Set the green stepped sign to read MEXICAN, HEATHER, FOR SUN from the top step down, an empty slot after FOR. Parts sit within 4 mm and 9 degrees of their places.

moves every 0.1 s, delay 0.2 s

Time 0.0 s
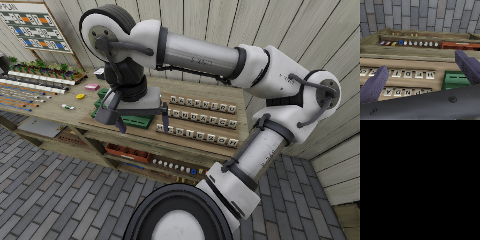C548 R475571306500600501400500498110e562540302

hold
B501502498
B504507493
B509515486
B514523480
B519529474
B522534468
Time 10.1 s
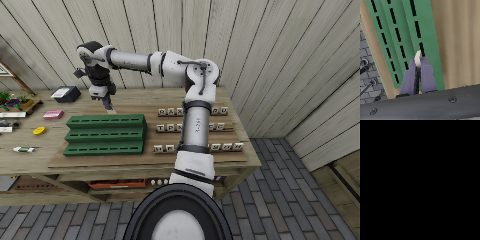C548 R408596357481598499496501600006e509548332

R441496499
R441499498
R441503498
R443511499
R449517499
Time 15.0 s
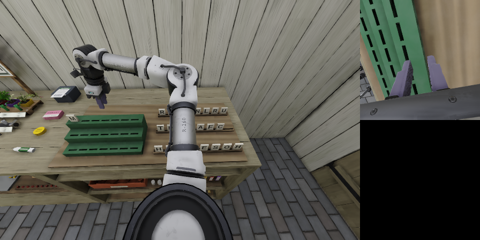C548 R411602368480598500496500600026e507553334

R558507515
R558507515
R558507515
R558507514
R558507514e538504484
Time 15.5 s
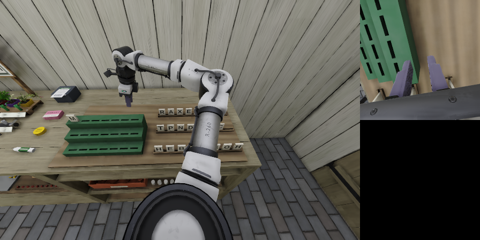C548 R440605375480598500496500600026e530555329

R558507515e534503484
R557508515
R557509514
R557509515
R557510515
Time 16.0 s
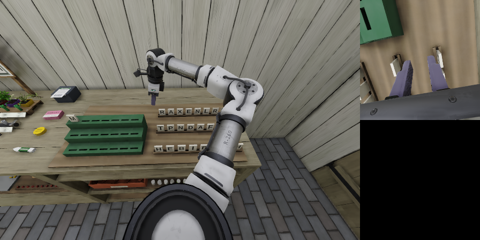C548 R469609383480598499496500600026e547558321

R557512515
R557514514
R556516514
R552521513
R546525512
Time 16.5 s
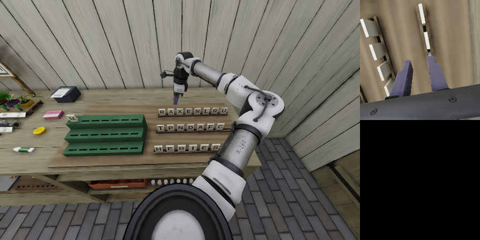C548 R500616391480598499496500600026e559564314

R532526508
R518523505
R507515502
hold
hold
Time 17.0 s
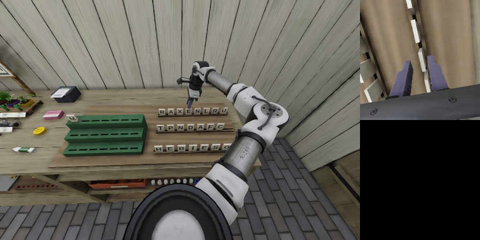C548 R512627394480598499496500600026e562570312

hold
R500512500
R500523500
R500527500
R500519501
R499510500
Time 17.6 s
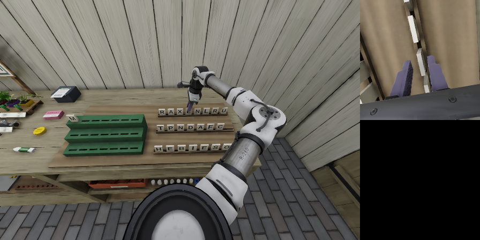C548 R512634394480598499496500600026e562574312

R500504500
hold
R500500500500500500474
hold
hold
hold
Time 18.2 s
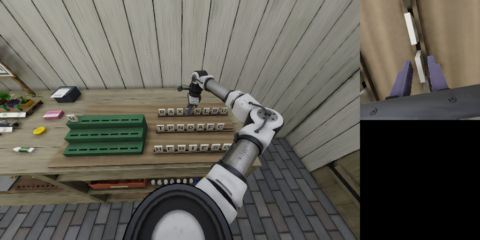C548 R512637394480598499496500600026e562575312

hold
hold
hold
hold
R501488500
R500474500
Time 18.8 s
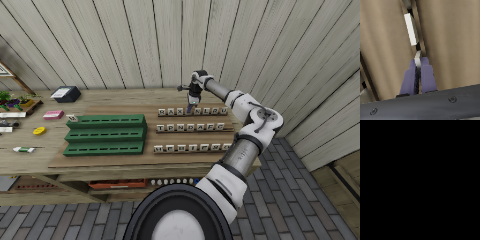C548 R512636394480598499496500600006e562575312

R496457498
R488451496
R474455492
R461465488
R452476485
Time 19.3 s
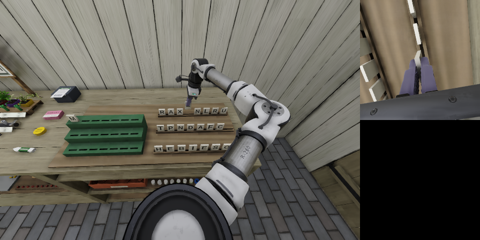C548 R507618392480598500496500600006e561565312

R448484485
R445489484
R444492484
R444492484
R445492484
